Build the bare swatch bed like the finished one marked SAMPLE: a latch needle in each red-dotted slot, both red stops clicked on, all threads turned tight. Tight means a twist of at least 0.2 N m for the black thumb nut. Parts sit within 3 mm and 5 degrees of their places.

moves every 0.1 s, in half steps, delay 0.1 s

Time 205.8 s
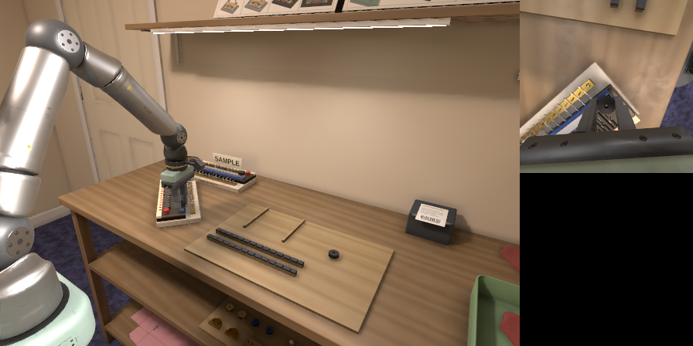C523 R436621474500600500445500416025e394501421

R502500498498612500500
R502500498498610500500
R502500498498612500500
R502498498498612500500
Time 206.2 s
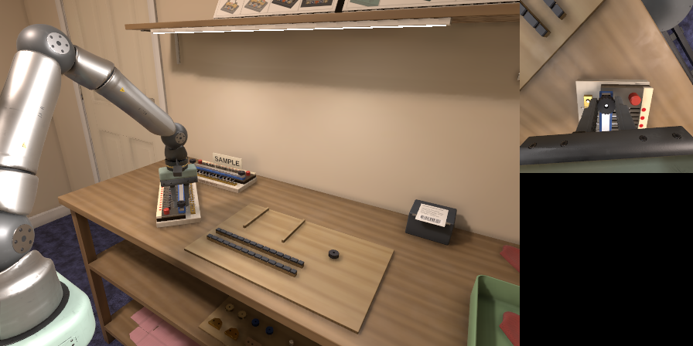C523 R436621474500600500401500486025e386504425

R502498498498586500500
R502498498500540500500
R502498498500510500500
hold
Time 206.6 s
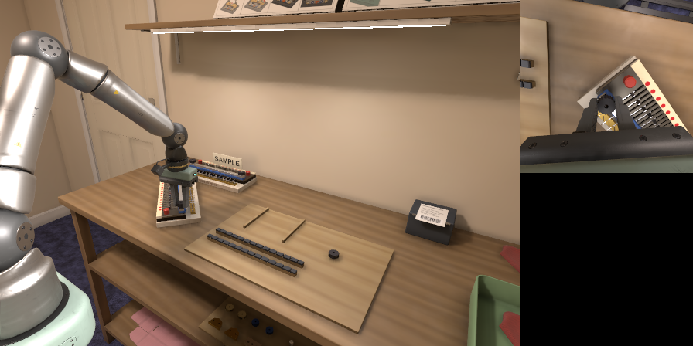C523 R436621474499600500407499536025e383506427

hold
R502498498500498500510
hold
hold
